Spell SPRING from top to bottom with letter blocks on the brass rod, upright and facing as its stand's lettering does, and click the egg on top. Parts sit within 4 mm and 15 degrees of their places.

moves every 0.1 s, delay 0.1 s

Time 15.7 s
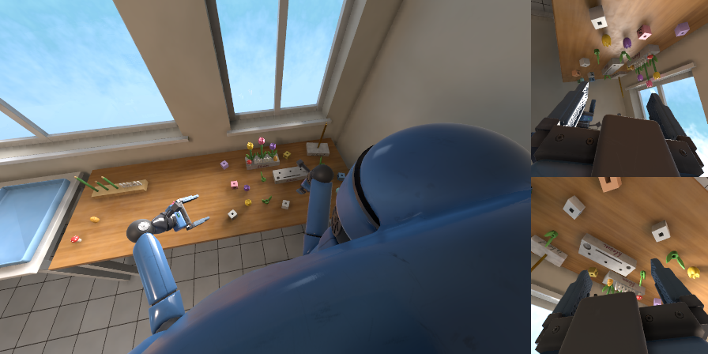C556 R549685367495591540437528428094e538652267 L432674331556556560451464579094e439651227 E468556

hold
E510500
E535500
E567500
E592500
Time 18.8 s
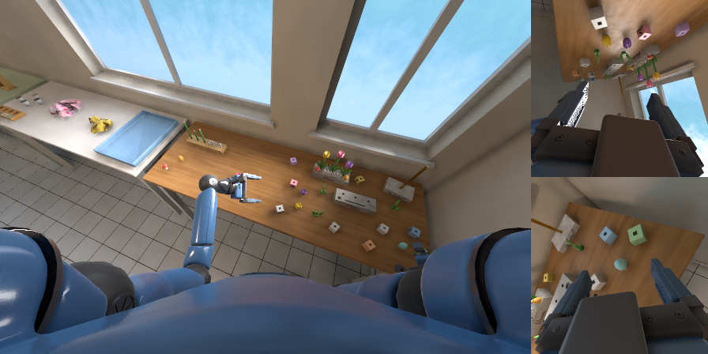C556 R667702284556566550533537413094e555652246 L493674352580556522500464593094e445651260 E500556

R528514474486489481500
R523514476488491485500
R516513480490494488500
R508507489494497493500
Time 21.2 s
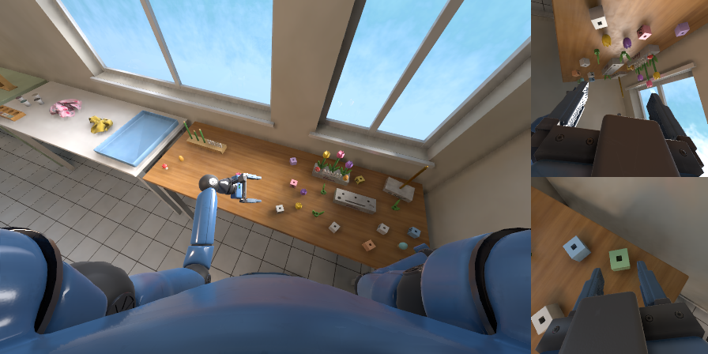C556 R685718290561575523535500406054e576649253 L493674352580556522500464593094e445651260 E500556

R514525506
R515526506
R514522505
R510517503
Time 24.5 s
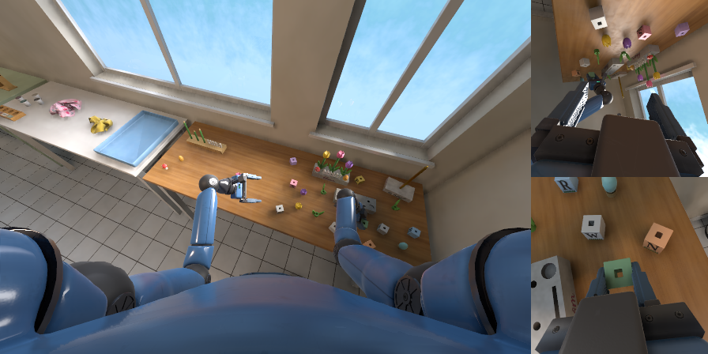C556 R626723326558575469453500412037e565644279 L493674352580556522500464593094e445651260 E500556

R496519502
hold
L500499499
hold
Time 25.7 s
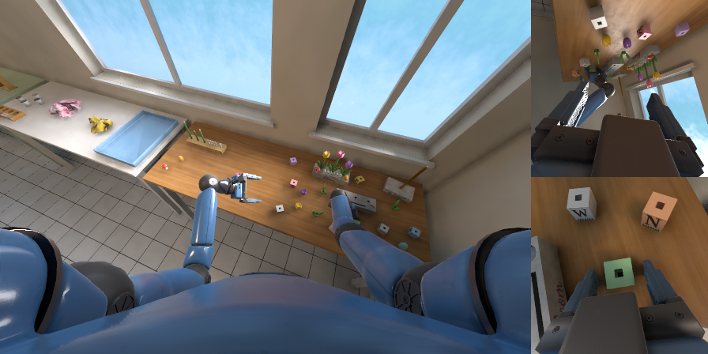C556 R620732329557576467450500414072e567640288 L493674352580556522500464593094e445651260 E500556

R482486509
R477483511500493500500
R477482511500484500500
R478483508500478499500
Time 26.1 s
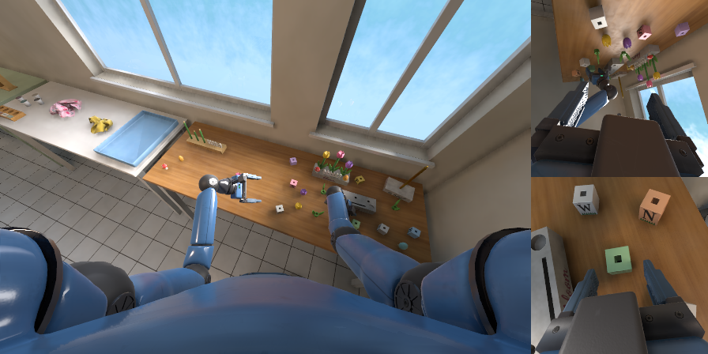C556 R615728332557576468451500413072e562643283 L493674352580556522500464593094e445651259 E500556

R481484507500476499500
R482486507500474499500
R483487507500474499500
R483488506500474499500
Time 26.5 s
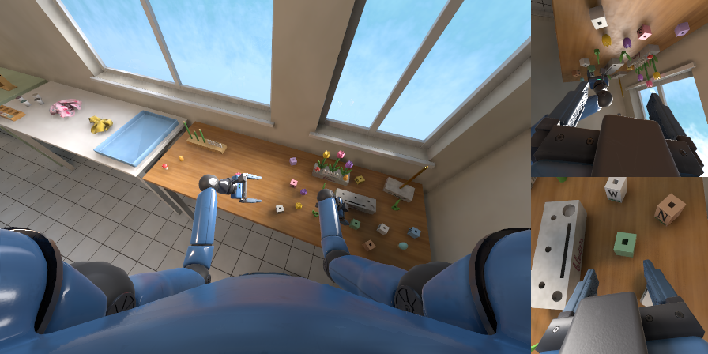C556 R605720337565575492488501401072e556649267 L493674352580556522500464593094e445651260 E500556

R483488506500474499500
R483488505500475499500
R483488505500475500500
R483489505500474500500
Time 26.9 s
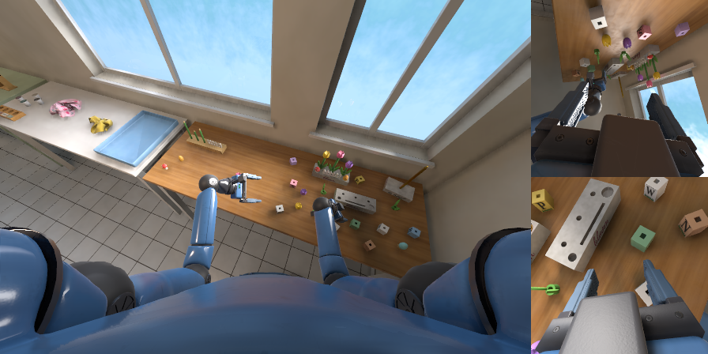C556 R597715339564574518527500404072e553652251 L493674352580556522500464593094e445651260 E500556

R483490504500474499500
R482490503501475499500
R481491503501475500500
R481491503500475500500
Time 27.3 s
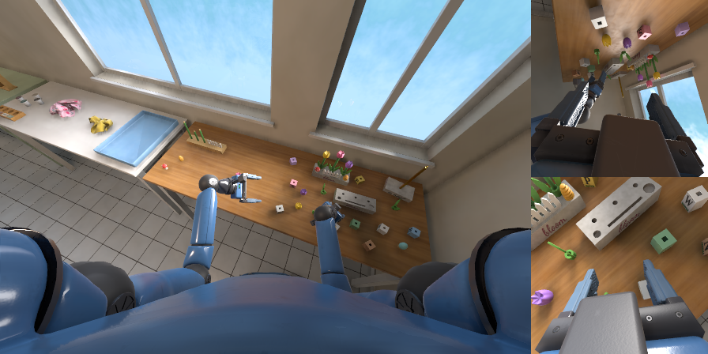C556 R589710341553574542563500422072e552651238 L493674352580556522500464593094e445651260 E500556

R481492502500474500500
R481493500500474500500
R480493499501474500500
R479493499501475500500
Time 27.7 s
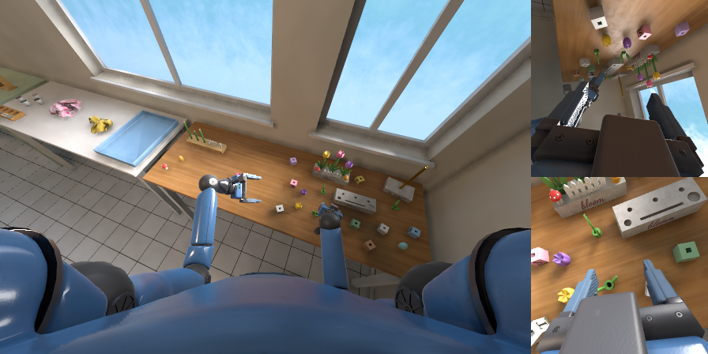C556 R580706342532574559588500452072e551650229 L493674352580556522500464593094e445651260 E500556

R480494498501476499500
R480495497500475499500
R479495497500475500500
R478495496500474500500
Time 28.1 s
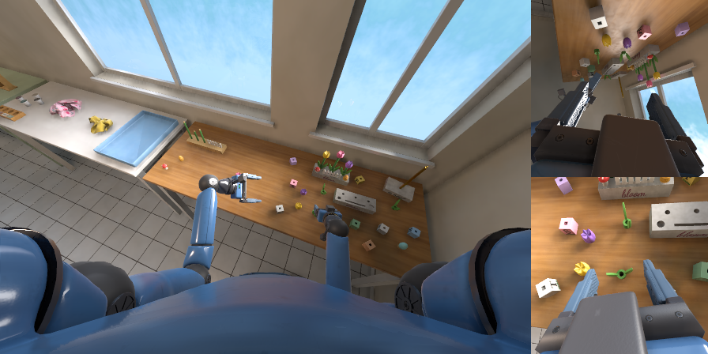C556 R571703341508573568599500488072e548649224 L493674352580556522500464593094e445651260 E500556

R478495495501474500500
R478496494501474501500
R478496493501474501500
R478497493501474500500
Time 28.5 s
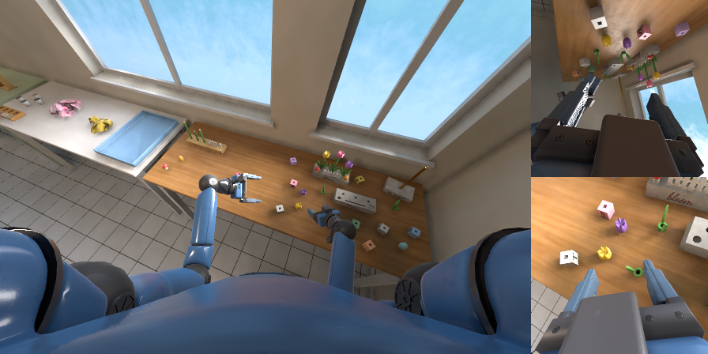C556 R563702339484573567597500522072e546649225 L493674352580556522500464593094e445651260 E500556

R478497492500474500500
R478497491500474500500
R477498490500474500500
R477499488500474501500
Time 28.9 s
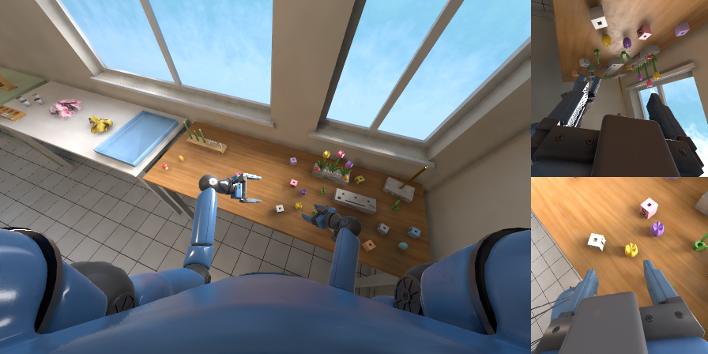C556 R551700335456572554578500563072e547650230 L493674352580556522500464593094e445651260 E500556

R477499488500474501500
R477499487500475500500
R477499486500475500500
R477499485500475501500
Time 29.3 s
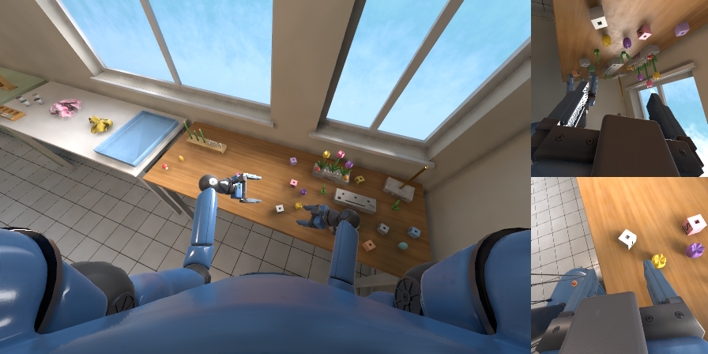C556 R541700330438571533547500588072e549651236 L493674352580556522500464593094e445651260 E500556

R477499486500477501500
R485500491500485501500
R495500497
hold
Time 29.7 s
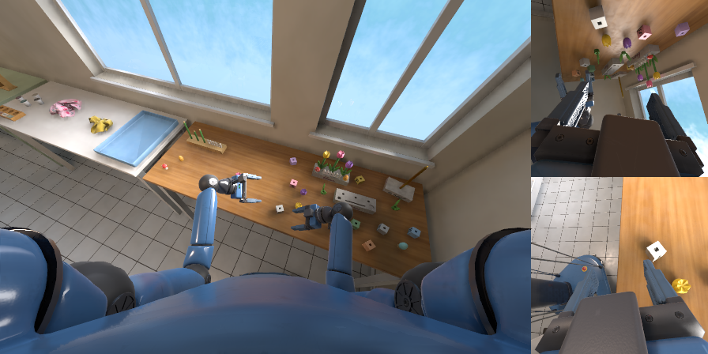C556 R532700325430571512517500599072e552652241 L493674352580556522500464593094e445651259 E500556

R500499499500500500500
hold
R500500500 B502496496
B507486487
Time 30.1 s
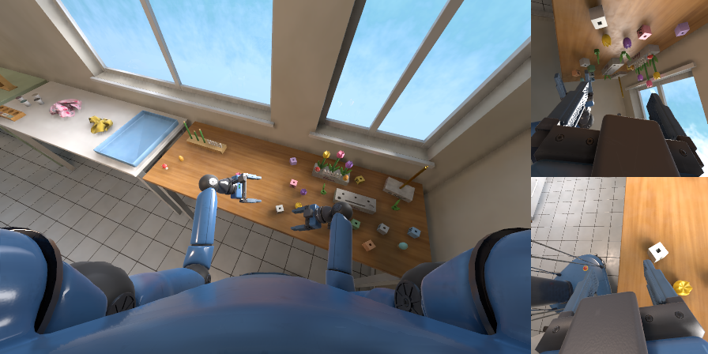C556 R532699324430571511516500599072e552652241 L493674352580556522500464593094e445651260 E500556

B513474477
B519464468
B522456460
B525449454
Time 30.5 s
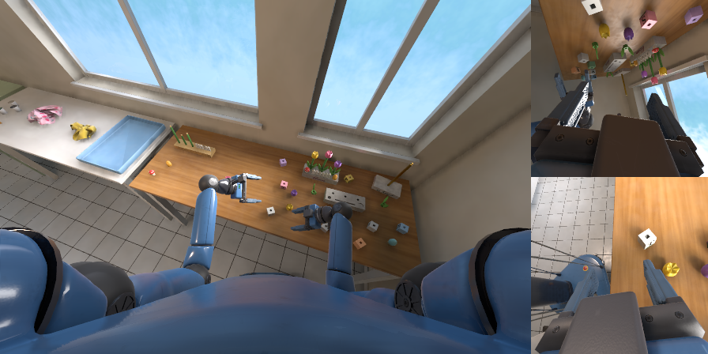C556 R533699325431571512516500599072e554652242 L494674352580556522500464593094e448651261 E500556

B526445451
B527445450
B525447451
B523450454
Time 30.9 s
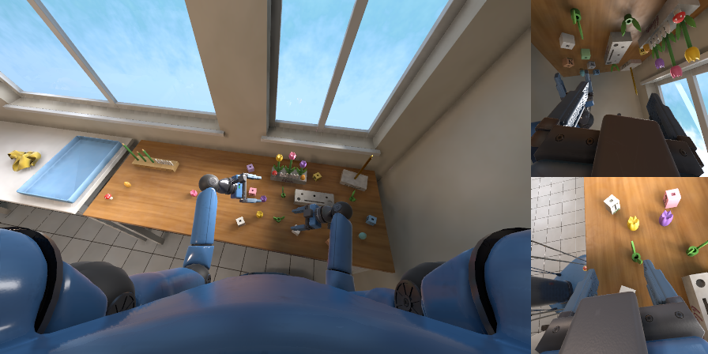C556 R532700324430571511516500599072e551652240 L493674351580556522500464593094e445651259 E500556

B521456459
B518464466
B513474475
B508485486
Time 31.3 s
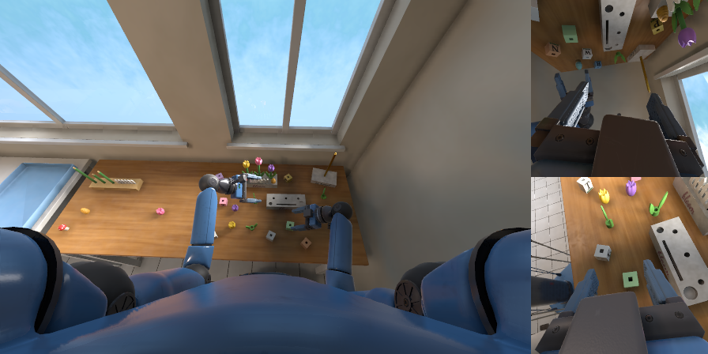C556 R531700324430570511516500599072e550652240 L493674351579557522500464593094e444651259 E500556

hold
hold
hold
hold
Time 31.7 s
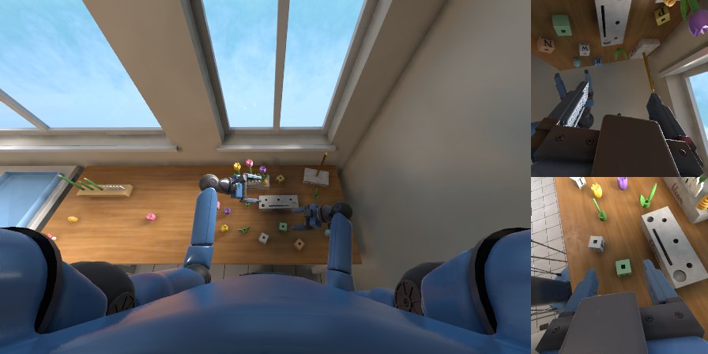C556 R531700324430570511516500599072e550652240 L493674351579557522500464593094e444651259 E500556

hold
hold
hold
hold
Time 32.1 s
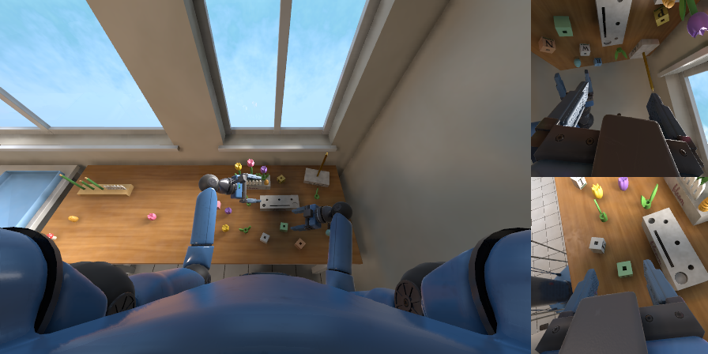C556 R532699324430571511516500599072e551652241 L493674352580556522500464593094e445651259 E500556

hold
hold
R500501500 L500501500
R501506500e500506500 L501506500e500506500
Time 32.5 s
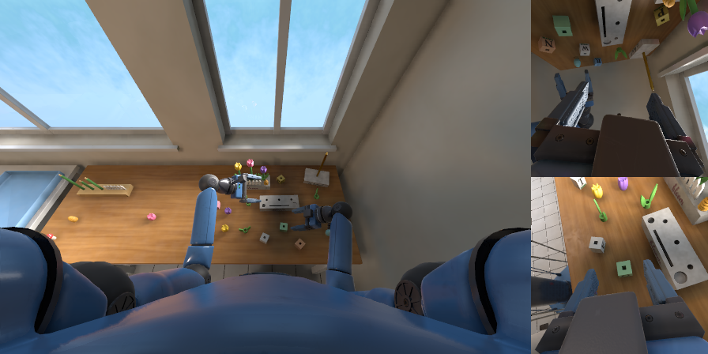C556 R532699325430571511516500599072e552652241 L493674352580556522500464593094e446651260 E500556

R501514500e500515500 L501514500e500515500
R500521500e500520500 L500521500e500520500
R500525500e500520501 L500525500e500520500
R499522500e500520501 L499523500e500520500
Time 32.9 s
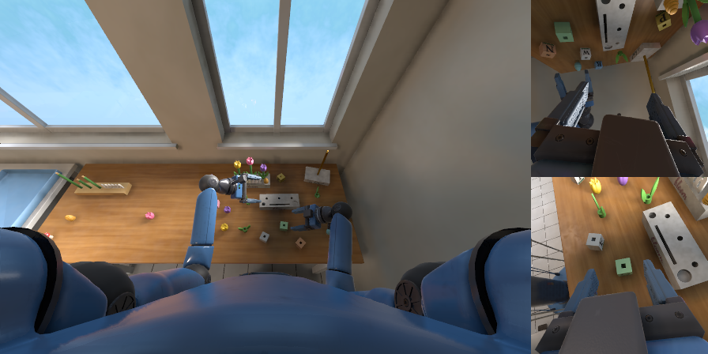C556 R532700324430570511516500599072e551652241 L493675352580556522500464593094e445651259 E500556

R499520500e500520500 L500520500e500520500
R500519500e500520500 L500518500e500520500
R501514500e500520499 L500514500e500520501
Re500513499 Le500512501
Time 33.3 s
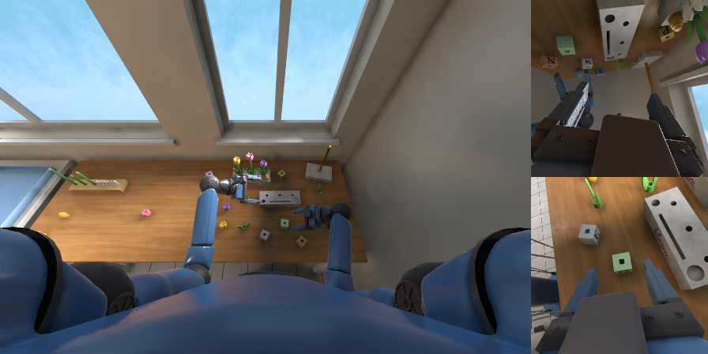C556 R532701325430571511516500599072e552652241 L493676352580556522500464593094e445651259 E500556

hold
hold
hold
hold
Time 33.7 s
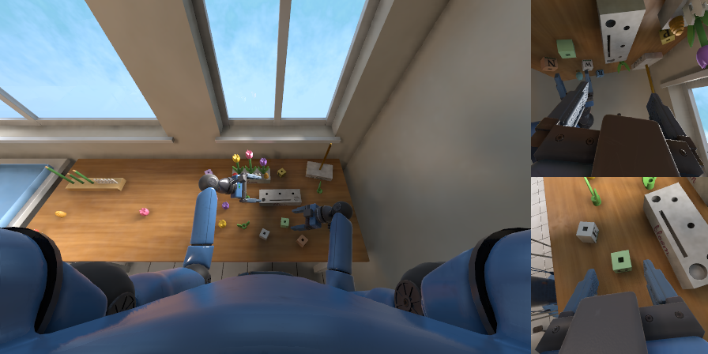C556 R532699325430571511516500599072e552652241 L493674352580556522500464593094e445651260 E500556

R494510501
R488520502
R485525503500499500500
R484526504
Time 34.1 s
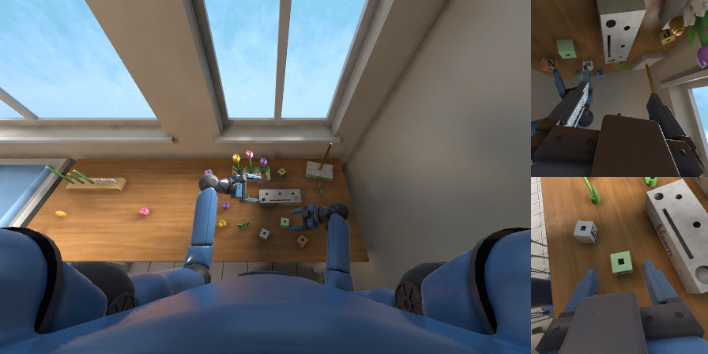C556 R529704325430571511516500599072e552652241 L493674352580556522500464593094e445651260 E500556

R486523503
R490518502
R495510501
hold
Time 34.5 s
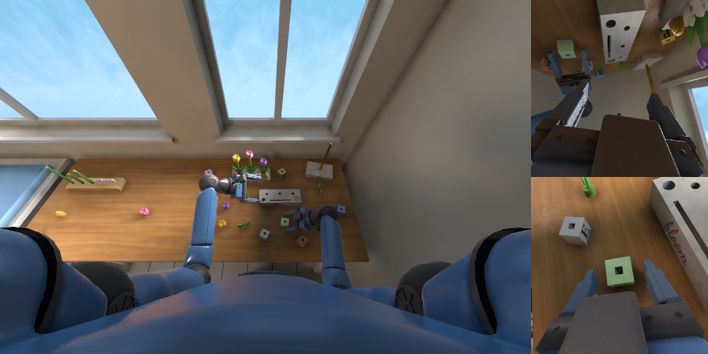C556 R523714326430570511515500599072e553652244 L493674352580556522500464593094e445651260 E500556

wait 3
R500500500500500500460
R500500500500500500460
R500500500500500500460
hold
hold
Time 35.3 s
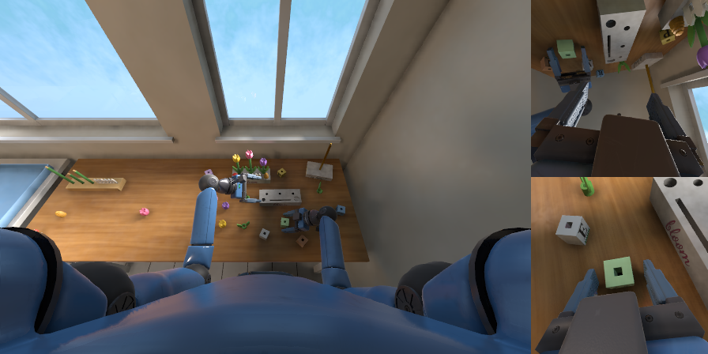C556 R523715327430571511515500599072e553652244 L493674352580556522500464593094e445651260 E500556

R500499500500500500464
hold
hold
hold
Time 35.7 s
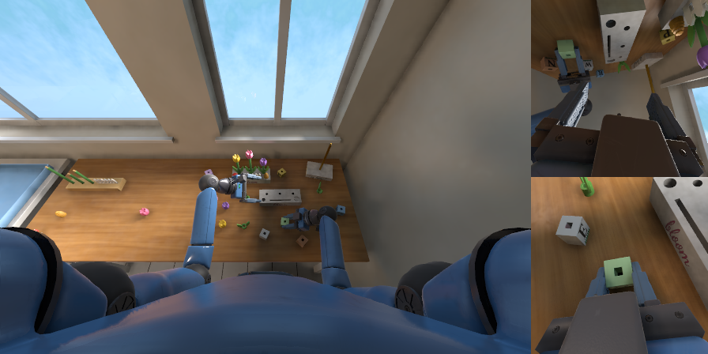C556 R523715327430571511515500599037e553652244 L493674352580556522500464593094e445651260 E500556

hold
hold
hold
R500493500
R501480502
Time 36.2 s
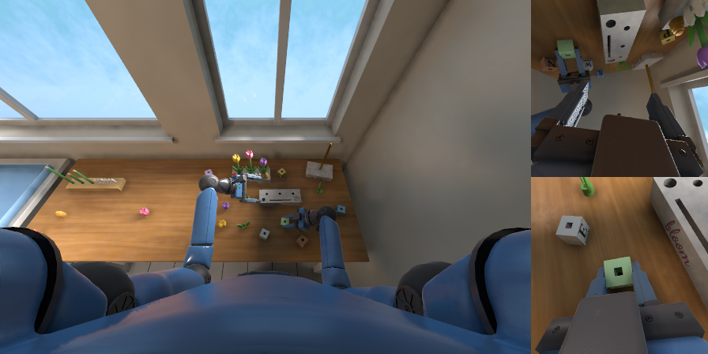C556 R523714327430571511515500599037e553652244 L493674352580556522500464593094e445651260 E500556

R505469508500503500500
R510462518500509500500
R515460528500515500500
R520461536500519501500
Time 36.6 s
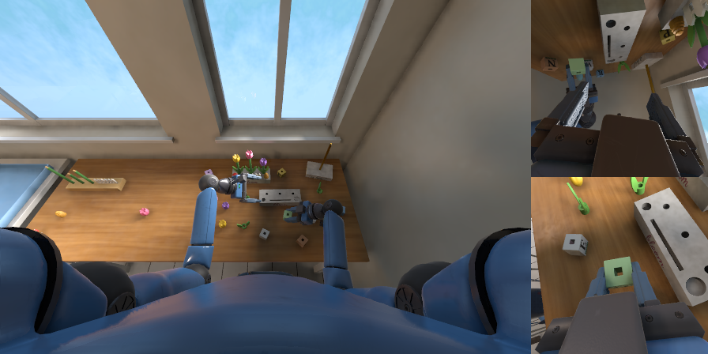C556 R526700333432571518525500597037e553652243 L493674352580556522500464593094e445651260 E500556

R523464541500522501500
R525466543500524500500
R525468542500525499500
R524469540501525500500
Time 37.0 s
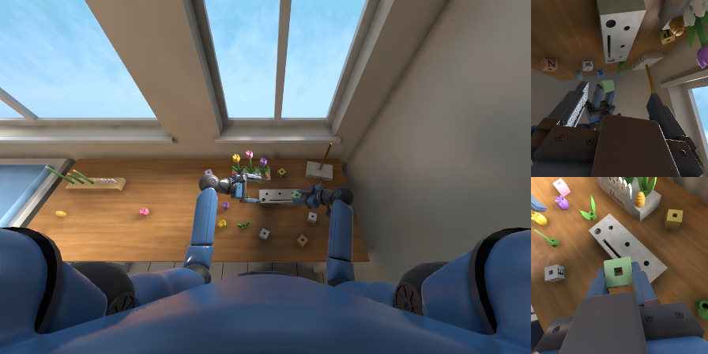C556 R537684350441571540556501583037e554652249 L493674352580556522500464593094e445651260 E500556

R524469539501525500500
R524470538500525500500
R524471538500525500500
R526471538500525500500
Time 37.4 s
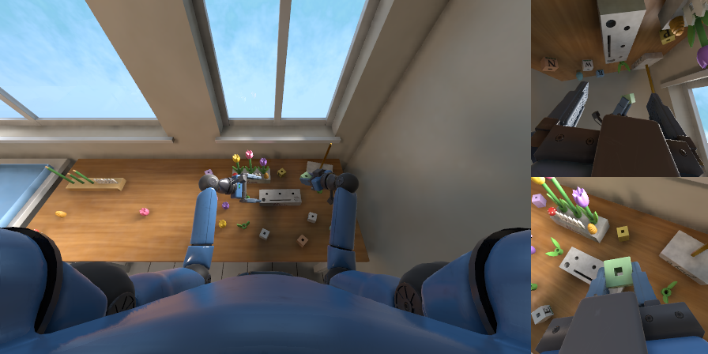C556 R548670368461571559583501555037e555651257 L493674352580556522500464593094e445651260 E500556

R527472538500525499500
R528472538500525499500
R529473539500524500500
R532474540500524500500
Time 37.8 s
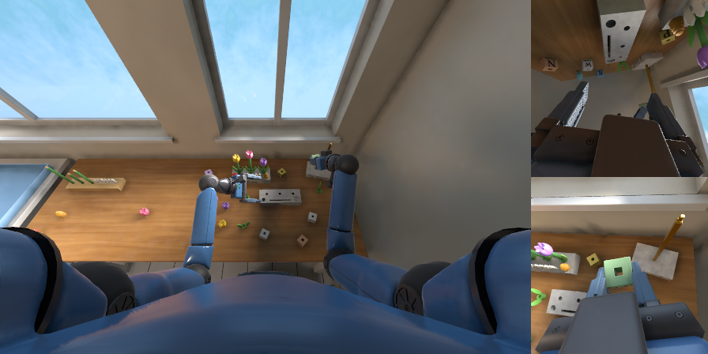C556 R560658385486571569598500520037e557648270 L493674352580556522500464593094e445651260 E500556

R534477539501523500500
R534483536500520500500
R531491530500516500500
R526498522500512499500
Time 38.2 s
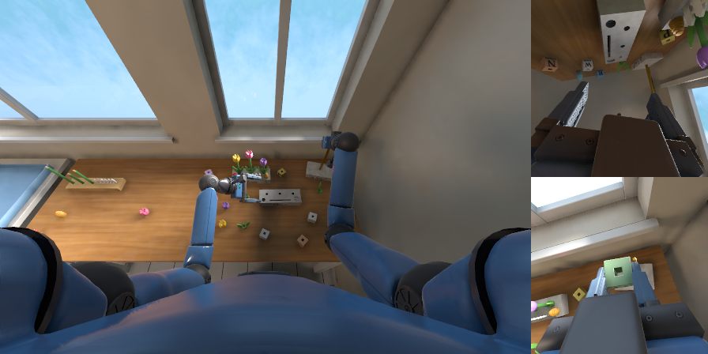C556 R575649402509571570599500487037e559641287 L493674352580556522500464593094e445651259 E500556

R518501513500508499500
hold
R501500500
hold
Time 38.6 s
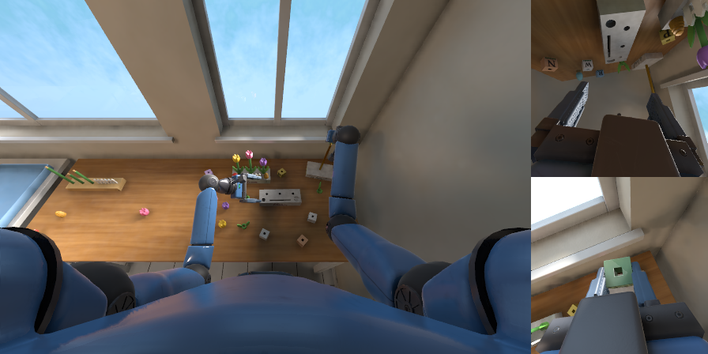C556 R581649407516571569597500478037e560638293 L493674352580556522500464593094e445651259 E500556

hold
R499503499
R499507499
R499510499
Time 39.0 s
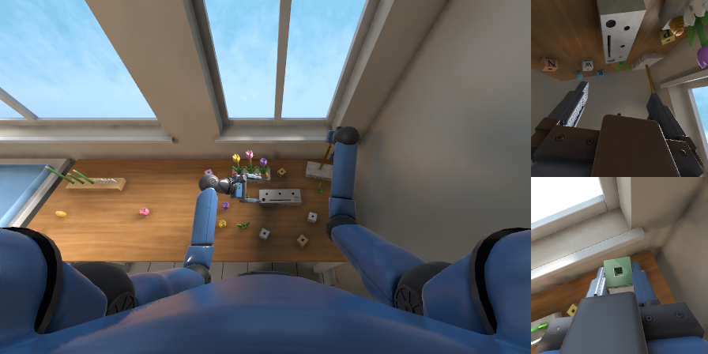C556 R581650407516571569597500478037e560638293 L493674352580556522500464593094e445651260 E500556

R499512499
R500514499
R500517499
R500526500
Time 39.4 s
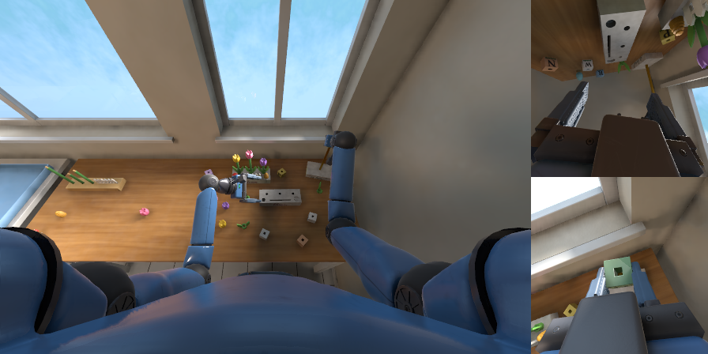C556 R581656407516571569598500478037e560639291 L493674352580556522500464593094e445651260 E500556

R500537500
R500541500
R500541499500500501500
R500540499
